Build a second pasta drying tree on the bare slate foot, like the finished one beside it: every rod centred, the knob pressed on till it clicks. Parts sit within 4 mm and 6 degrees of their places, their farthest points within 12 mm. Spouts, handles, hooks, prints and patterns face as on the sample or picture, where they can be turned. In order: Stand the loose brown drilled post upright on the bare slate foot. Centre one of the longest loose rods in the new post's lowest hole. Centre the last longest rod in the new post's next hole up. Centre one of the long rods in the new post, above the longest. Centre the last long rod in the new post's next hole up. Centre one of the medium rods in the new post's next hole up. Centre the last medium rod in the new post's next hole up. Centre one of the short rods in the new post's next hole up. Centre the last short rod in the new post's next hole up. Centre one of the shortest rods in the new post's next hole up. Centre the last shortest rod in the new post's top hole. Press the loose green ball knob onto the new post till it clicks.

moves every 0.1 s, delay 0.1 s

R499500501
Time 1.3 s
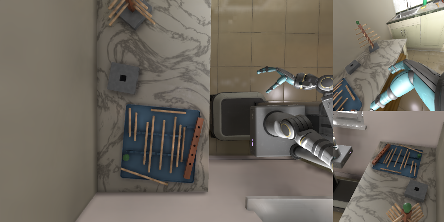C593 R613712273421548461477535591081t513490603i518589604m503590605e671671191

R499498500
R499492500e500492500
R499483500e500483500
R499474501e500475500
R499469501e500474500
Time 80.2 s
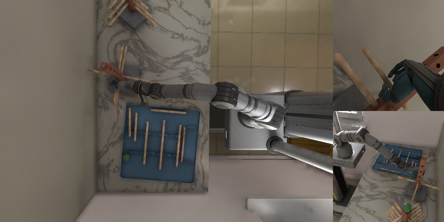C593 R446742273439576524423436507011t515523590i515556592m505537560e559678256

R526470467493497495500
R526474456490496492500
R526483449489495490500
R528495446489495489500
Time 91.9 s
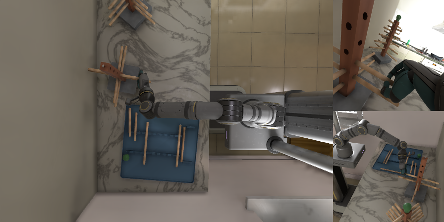C593 R473737280465591524520482596001t515529590i516547591m505538553e560671242

hold
hold
Rt502509496i502491496
Rt500500501i500499500
Rt500499500i500501500
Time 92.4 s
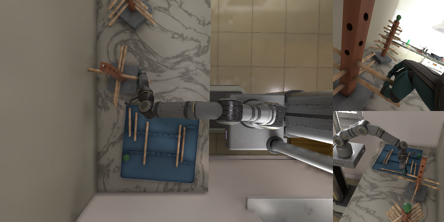C593 R473737280465591524520482596001t515529590i517548592m505538553e559671242

Rt500498499
R499501500t500498499i499501499
Rt500498500i499502500
Rt500495501i499507500m500499503
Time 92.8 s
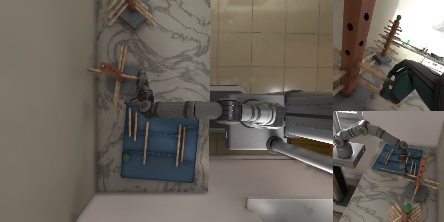C593 R473737280465591524520483596004t515527589i516549591m505538553e559671242

Ri499507500m500500505
Rt500499501i499504500m500500505
Rm500500505
R503492498500499500500m500499504
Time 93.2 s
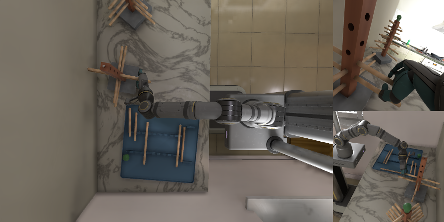C593 R473738280465591524520483596011t515523591i514556591m505537558e559671242

R508478493m500499504
R514465484500495499500m500500503
R519458473499488498500
R523461462499482497500
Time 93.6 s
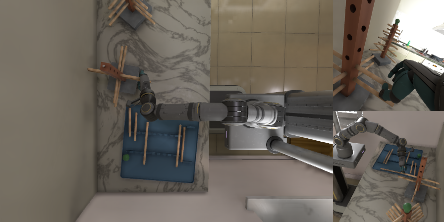C593 R476730276464591523517482597010t515524591i514556592m505537562e562666241

R526467453499479496500
R528476447499478496500
R529484444499477495500
R529491442500477495500
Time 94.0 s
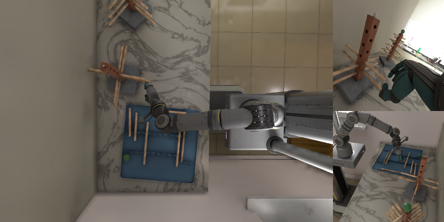C593 R484719259464592512491483598010t515524591i514556592m505537562e576652239

R529496442500478495500
R528501442500478496500
R527506442500478496500
R527510442500478496500
